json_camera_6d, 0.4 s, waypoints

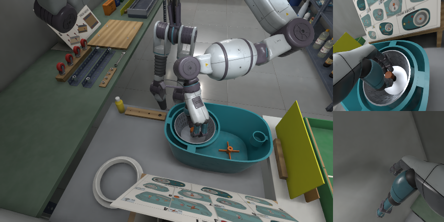R -293 -315 224, 30 93 -20, -92 24 -30, 119, tips 21 -14 152, 30 130 154, 6 130 155. L 113 73 724, 4 63 78, -46 -68 57, 19, tips 19 -39 153, 36 -76 154, 12 -80 155. Camera 749, -2 -63 -78
{"right": {"position": [-0.293, -0.315, 0.224], "rotation": [0.235, -0.282, -0.930, -0.923, 0.236, -0.305], "gripper": 0.119, "thumb": [0.021, -0.014, 0.152], "index": [0.030, 0.130, 0.154], "middle": [0.006, 0.130, 0.155]}, "left": {"position": [0.113, 0.073, 0.724], "rotation": [-0.887, 0.378, -0.265, -0.460, -0.680, 0.571], "gripper": 0.019, "thumb": [0.019, -0.039, 0.153], "index": [0.036, -0.076, 0.154], "middle": [0.012, -0.080, 0.155]}}

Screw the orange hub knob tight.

{"right": {"position": [-0.293, -0.316, 0.224], "rotation": [0.238, -0.283, -0.929, -0.921, 0.238, -0.309], "gripper": 0.119, "thumb": [0.021, -0.014, 0.152], "index": [0.030, 0.130, 0.154], "middle": [0.006, 0.130, 0.155]}, "left": {"position": [0.113, 0.073, 0.723], "rotation": [-0.888, 0.369, -0.274, -0.459, -0.679, 0.573], "gripper": 0.023, "thumb": [0.011, -0.035, 0.153], "index": [0.044, -0.075, 0.155], "middle": [0.016, -0.087, 0.155]}}
